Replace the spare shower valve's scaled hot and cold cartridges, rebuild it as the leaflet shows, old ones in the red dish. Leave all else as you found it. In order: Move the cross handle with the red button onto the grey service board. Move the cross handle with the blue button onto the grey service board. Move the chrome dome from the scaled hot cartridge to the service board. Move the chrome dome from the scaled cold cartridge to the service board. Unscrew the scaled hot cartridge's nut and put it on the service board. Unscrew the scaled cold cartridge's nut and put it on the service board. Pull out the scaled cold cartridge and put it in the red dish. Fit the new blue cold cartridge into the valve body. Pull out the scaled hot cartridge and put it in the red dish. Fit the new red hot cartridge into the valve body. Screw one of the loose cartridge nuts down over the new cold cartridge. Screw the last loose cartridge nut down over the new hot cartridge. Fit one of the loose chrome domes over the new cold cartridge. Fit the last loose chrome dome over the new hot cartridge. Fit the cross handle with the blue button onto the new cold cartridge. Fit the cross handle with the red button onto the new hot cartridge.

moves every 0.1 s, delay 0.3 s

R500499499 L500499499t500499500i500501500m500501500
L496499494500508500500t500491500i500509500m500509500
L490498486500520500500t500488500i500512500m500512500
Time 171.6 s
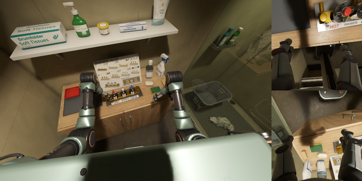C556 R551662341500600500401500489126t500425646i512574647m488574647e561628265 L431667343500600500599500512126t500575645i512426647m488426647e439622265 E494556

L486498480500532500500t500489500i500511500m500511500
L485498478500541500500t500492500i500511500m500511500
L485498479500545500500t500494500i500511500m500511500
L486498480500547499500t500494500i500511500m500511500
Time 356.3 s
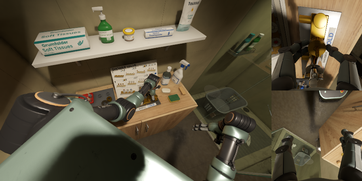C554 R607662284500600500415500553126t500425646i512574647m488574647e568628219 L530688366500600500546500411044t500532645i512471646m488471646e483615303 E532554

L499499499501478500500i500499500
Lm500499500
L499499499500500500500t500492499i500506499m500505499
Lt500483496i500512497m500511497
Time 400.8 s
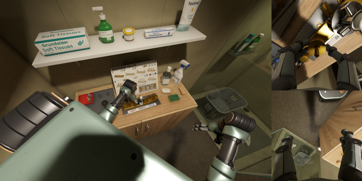C554 R607662284500600500415500553126t500425646i512574647m488574647e568628220 L489688353500600500578500438039t500529645i512474647m488473646e448629285 E532554

L499499499500557500500t500485496i500511497m500512497
L499499499500558500500t500496499i500503499m500503499
L499499499500554500500t500501500i500499500m500499500
L499499500500534500500t500502500i500498500m500498500
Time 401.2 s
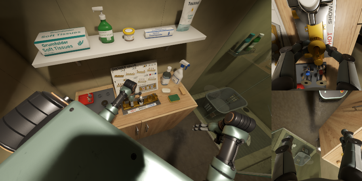C554 R607662284500600500415500553126t500425646i512574647m488574647e568628220 L489688353500600500494500400039t500529645i512474646m488473646e448629285 E532554

L499499500500509500500
L499499500500478500500
L500499499500455500500
L500499499500445500500
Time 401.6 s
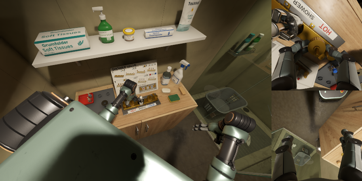C554 R607662284500600500415500553126t500425646i512574647m488574647e568628220 L489688353500600500438500422043t500532645i512472647m488471646e448629285 E532554

L500499499501443500500
L499499499501442500500
L500499499500442500500
L500499499500443500500
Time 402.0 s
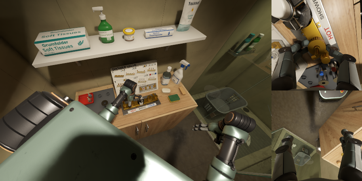C554 R608662284500600500415500553126t500425646i512574647m488574647e568628220 L489688353500600499486499401044t500532645i512471647m488471646e448629285 E532554

L500499499500443500500
L499500499500443500500
L499499499500442500500
L500499499500456500500t500496500m500505500
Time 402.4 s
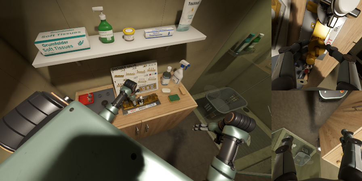C554 R608662284500600500415500553126t500425646i512574647m488574647e568628220 L489688353500600500566500425044t500532645i512471647m488471646e448629285 E532554

L500499499501478500500t500501500
Lt500501500m500499500
Lt500492499i500506499m500505499
Lt500483496i500513497m500512497
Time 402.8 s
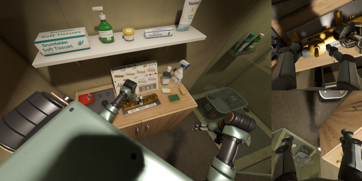C554 R608662284500600500415500553126t500425646i512574647m488574647e568628220 L489688353500600500600500493043t500532645i512471647m488471646e448629285 E532554

Lt500478493i500517495m500517495
L499499500500513500500
L499499500500535500500t500479493i500518495m500518495
L499499500500552500500
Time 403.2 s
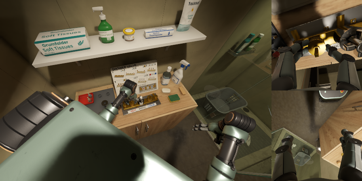C554 R608662284500600500415500553126t500425646i512574647m488574647e568628220 L490688353500600500600500498040t500530645i512473646m488472646e448629285 E532554

L499499500500557500500m500517495
L499499500500557500500
L499499500500558500500
L499499500500557500500
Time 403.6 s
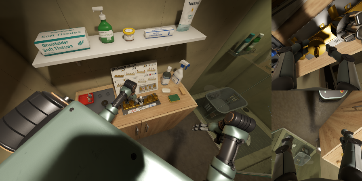C554 R607662284500600500415500553126t500425646i512574647m488574647e568628220 L489688353500600500589500455038t500529645i512474646m488473646e448629285 E532554

L499499500500556500500
L499499500500557500500t500485496i500512497m500512497
L500499500500557500500t500495499i500504499m500503499
L500499499500554499500t500501500i500499500m500499500
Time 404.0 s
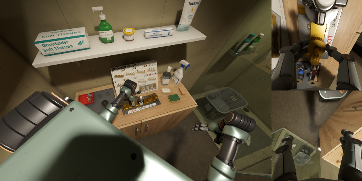C554 R607662284500600500415500553126t500425646i512574647m488574647e568628220 L489688353500600500515500401038t500529645i512474646m488473646e448629285 E532554

L499499499500534499500t500502500i500498500m500498500
L499499499500514500500i500498500m500498500
hold
hold
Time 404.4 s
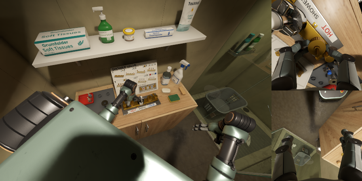C554 R608662284500600500415500553126t500425646i512574647m488574647e568628220 L489688353500600500441500419042t500531645i512472646m488472646e448629285 E532554

L500499499500476500500
L500499499500452500500
L500499499500443500500
L499499499500443500500
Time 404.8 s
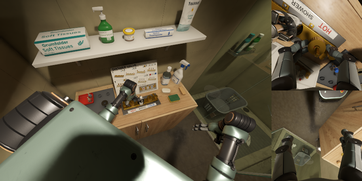C554 R608662284500600500415500553126t500425646i512574647m488574647e568628220 L489688353500600500437500423044t500532645i512471646m488471646e448629285 E532554

L499499499500442500500
L499499499500442500500t500499500i500499500m500499500
L500499500500442500500
L500499499500443500500
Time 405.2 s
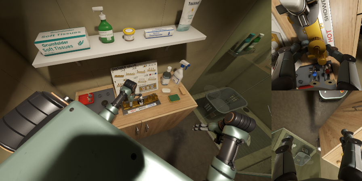C554 R608662284500600500415500553126t500425646i512574647m488574647e568628220 L489688353500600500507500400044t500532645i512471646m488471646e448629285 E532554

L500499499500443500500
L499499499500443500500
L499499499500456500500t500495500i500505500m500504500
L499499499500477500500t500500501
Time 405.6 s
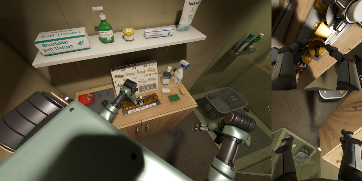C554 R607662284500600500415500553126t500425646i512574647m488574647e568628220 L489688353500600500580500441045t500532645i512470646m488470646e448629285 E532554

Lt500501500m500504500
Lt500495499i500502500m500502500
Lt500485496i500507498m500507498
Lt500478493i500513496m500513496
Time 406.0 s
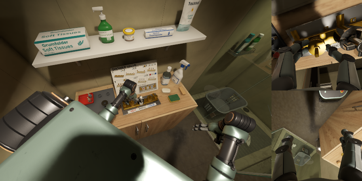C554 R607662284500600500415500553126t500425646i512574647m488574647e568628220 L489688353500600500600500499042t500532646i512473647m488472646e448629285 E532554

L500499499500513500500t500477492i500516495m500515495
L500499499501535500500t500477493i500517496m500516496
L499499499501551500500t500478493i500517495
L499499499500556500500
